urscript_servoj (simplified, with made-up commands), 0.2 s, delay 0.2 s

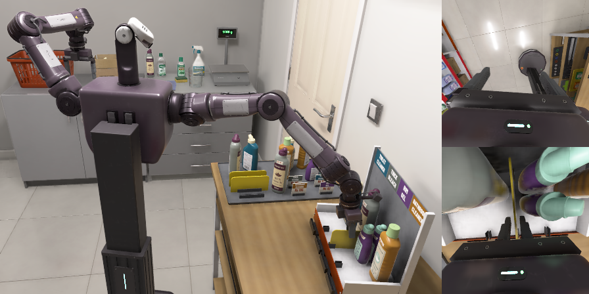R joints 39 111 -141 57 17 37 -8, -95 -823 129, 1 -20 -98, -100 -8 0, 19. L joints -6 145 18 100 -84 55 115, 414 357 477, 0 0 -100, 0 -100 0, 110. Torso joints 922. Base. Camera -1140 -447 959, 89 8 -45, 11 -99 3
right: servoj([0.6826, 1.9443, -2.4644, 0.9936, 0.3023, 0.6456, -0.1456])
right: rq_move(212)
left: servoj([-0.1031, 2.5318, 0.3117, 1.7379, -1.4663, 0.9581, 2.0072])
left: rq_move(0)
set_torso([0.922])
set_base([0.000, 0.000, 0.0000])

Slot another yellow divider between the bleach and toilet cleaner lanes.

right: servoj([0.4238, 2.0480, -2.2269, 1.1563, 0.2981, 0.6310, -0.1516])
left: servoj([-0.1045, 2.5326, 0.3122, 1.7369, -1.4660, 0.9585, 2.0072])
set_base([0.000, 0.000, -0.0004])
